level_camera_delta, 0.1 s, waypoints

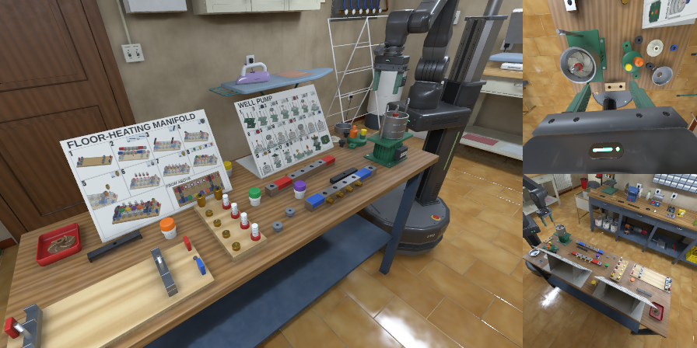R 478 249 1009, 0 100 -1, -60 0 80, 72. Base. Camera 1297, -2 52 85, 100 4 0

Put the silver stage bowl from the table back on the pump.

R486523545500502500536 B500500500
